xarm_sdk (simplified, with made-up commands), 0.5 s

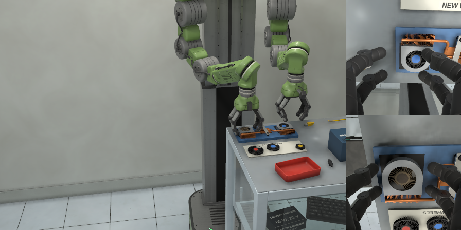R 468 -23 31, -1 0 -100, -7 100 0, 65, tips 18 -41 147, 18 41 146, -18 41 146, -18 -41 146. L 467 157 75, 0 0 -100, 6 -100 0, 47, tips 18 32 147, 18 -31 147, -18 -31 147, -18 31 147. Base. Camera 1938 -342 836, -90 2 -44, 5 100 -5
right.set_servo_cartesian([468.0, -22.9, 31.5, 179.8, -0.4, -176.2])
right.set_gripper_position(439)
right.move_thumb(18.4, -40.5, 146.8)
right.move_index(18.4, 40.6, 146.5)
right.move_middle(-18.4, 40.6, 146.5)
right.move_ring(-18.4, -40.7, 146.5)
left.set_servo_cartesian([466.7, 157.5, 75.2, 179.8, 0.2, 3.7])
left.set_gripper_position(317)
left.move_thumb(18.4, 31.7, 146.5)
left.move_index(18.4, -31.3, 146.7)
left.move_middle(-18.4, -31.3, 146.7)
left.move_ring(-18.4, 31.2, 146.7)
base.move(0.0, 0.0, 0.0)

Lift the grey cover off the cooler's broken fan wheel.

right.set_servo_cartesian([468.0, -22.9, 31.7, 179.8, -0.4, -176.2])
right.set_gripper_position(330)
right.move_thumb(18.4, -31.4, 146.8)
right.move_index(18.4, 32.0, 146.5)
right.move_middle(-18.4, 32.0, 146.5)
right.move_ring(-18.4, -36.4, 146.5)
left.set_servo_cartesian([466.9, 157.6, 75.2, 179.9, 0.2, 3.7])
left.set_gripper_position(319)
left.move_thumb(18.4, 31.9, 146.8)
left.move_index(18.4, -32.0, 147.0)
left.move_middle(-18.4, -32.0, 147.0)
left.move_ring(-18.4, 32.0, 147.0)
